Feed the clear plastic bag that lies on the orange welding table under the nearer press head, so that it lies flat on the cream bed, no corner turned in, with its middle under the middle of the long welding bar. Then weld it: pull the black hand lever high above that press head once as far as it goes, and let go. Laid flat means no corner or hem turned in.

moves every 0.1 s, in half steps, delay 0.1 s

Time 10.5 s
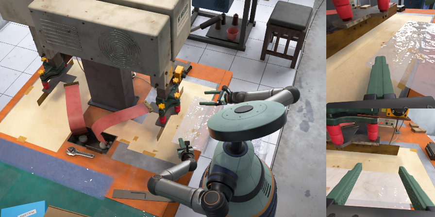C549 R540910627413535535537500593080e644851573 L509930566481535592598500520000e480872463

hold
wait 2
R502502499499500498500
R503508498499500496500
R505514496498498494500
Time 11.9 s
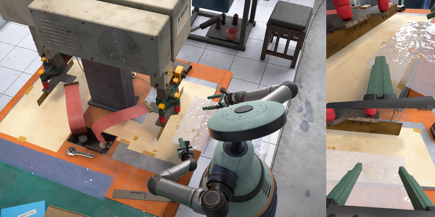C549 R546922627424555534539499592080e641846577 L509930566481535592598500520000e480872463

R526524518503510483500e496496505
R524518522505512486500e491488511 Le500500500
R524520530506514488500e486490518
R518508539510516493500e484482519
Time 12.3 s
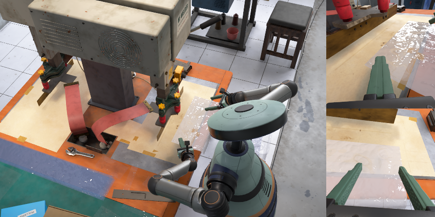C549 R551928630432562538544493589080e641845578 L509930566481535592598500520000e481872463

R512492533513514498500e484480519
R502490526512510503500e486488515
R494484522510506507500e487488512
R485480513508502511500e487490512
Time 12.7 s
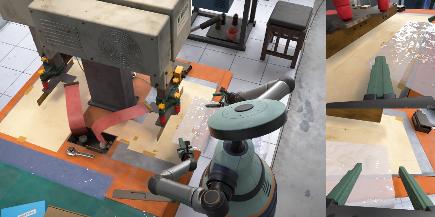C549 R553926637436559550552485584080e638842581 L509930566481535592598500520000e481872463

R479476505508500514500e488490511
R476474500507496517500e489492513
R473478493503494518500e488494511
R471478487501492519500e488494511
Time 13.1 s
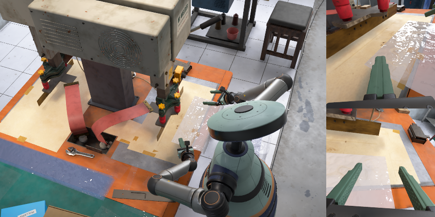C549 R548920638429548552552487584080e635840584 L509929566481535592598500520000e480872463

R471482481500488517500e491498509
R472480478497488517500e491494509
R475486476495488514500e491496509
R480490475495490511500e492498506
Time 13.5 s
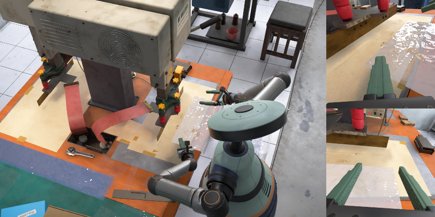C549 R542917634420540545547494588080e633839586 L509930566481535592598500520000e480872463

R485490479497490510500
R486496481496492508500
R491494487496494505500
hold
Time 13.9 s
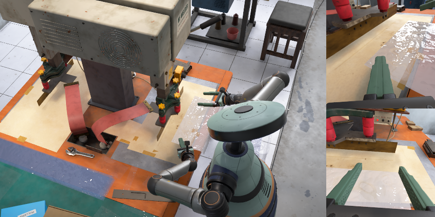C549 R538915629415535538541500591080e631838587 L509930566481535592598500520000e480872463

R499500498
hold
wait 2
R501514502e481498519
R502532503e473506527
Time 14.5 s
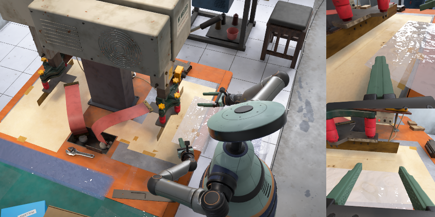C549 R538915629414535537540500592080e631838587 L509930566481535592598500520000e480872463

R501542504
R501548504500498500500 L503504500
R502548506 L508508504e503524498
R504546505e451516531 L515516507e513540493
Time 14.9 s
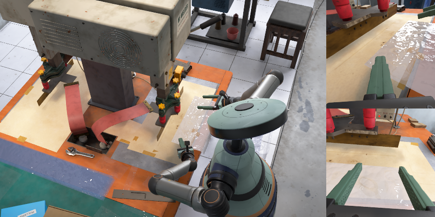C549 R538923629414535537539500592080e624840593 L509930566481535592598500520000e481872463

R502536503 L511518505e513538491
R501526502 L503514500e511526492
R501516502 L500514500e509522491
R501518502 L500516500e509526489
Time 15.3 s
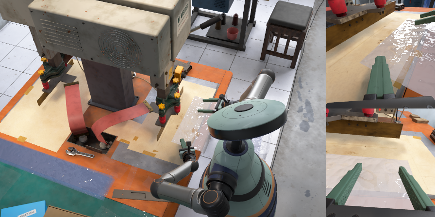C549 R539930630414535536539500592080e617843598 L511933567481535592598500520000e483878461

R501522502 L499520498
R498520497e478508511 L501524494
R498524497 L501528494
R496528495 L501532494
L501534494
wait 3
